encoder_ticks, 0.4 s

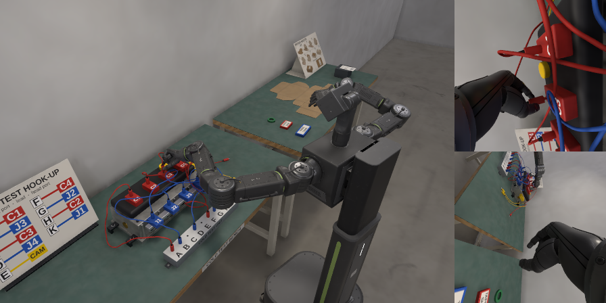R joints 93 97 -75 113 127 -56 -75, 450 -359 275, 58 5 -81, 20 96 20, 15, tips 12 20 105, 13 59 105, 6 36 62, -8 34 55, -18 32 50. L joints 100 75 -103 102 30 -61 14, 583 505 200, 22 79 -58, -97 24 -4, 3, tips 13 -28 104, 13 -50 105, 5 -37 52, -8 -36 47, -18 -35 43. Torso joints 652. Base. Camera -522 1064 1137, 62 -53 -58, -64 -77 1
3107,3147,1193,3331,3496,1411,1195,15,12,20,105,13,59,105,6,36,62,-8,34,55,-18,32,50,3188,2902,879,3204,2385,1358,2206,3,13,-28,104,13,-50,105,5,-37,52,-8,-36,47,-18,-35,43,652,0,0,2048

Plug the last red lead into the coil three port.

3107,3147,1193,3331,3495,1411,1195,15,12,20,105,13,59,105,6,36,62,-8,34,55,-18,33,49,3176,2901,876,3202,2369,1366,2223,0,14,-37,101,14,-42,102,5,-38,53,-8,-36,47,-18,-34,44,652,0,0,2048
